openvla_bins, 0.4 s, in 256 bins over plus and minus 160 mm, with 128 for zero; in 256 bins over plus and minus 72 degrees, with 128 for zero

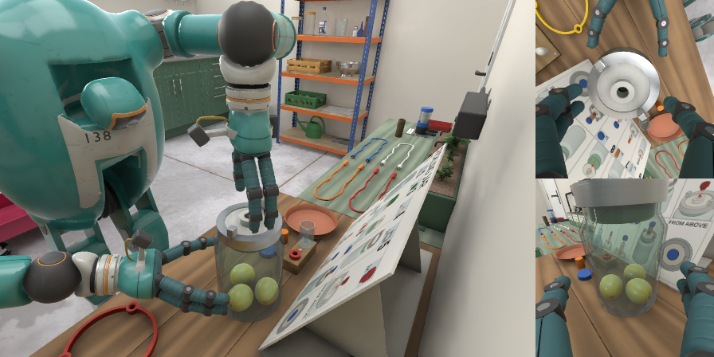R -94 158 504, 94 6 33, 27 46 -85, 126, tips 0 -76 145, 12 74 147, -12 74 147. L -29 34 460, -2 89 46, -34 -44 83, 98, tips 0 57 146, 12 -59 147, -12 -58 147. Base. Camera 1221, 2 -88 -47

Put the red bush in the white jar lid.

102 112 104 128 128 128 255 128 129 128 128 128 128 128 128 128 146 107 132 129 79 102 152 128 127 128 128 139 128 128 139 128 128 128 128
